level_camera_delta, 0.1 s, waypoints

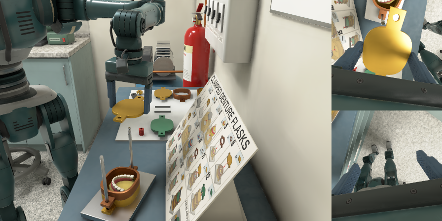R -446 122 487, 0 100 0, -76 0 -65, 110. L -97 291 640, -5 100 0, -96 -5 29, 87. Base. Camera 1347, 0 43 90, 100 0 0

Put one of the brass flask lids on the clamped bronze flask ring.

R499501500 L486495428500499499490 B500500500
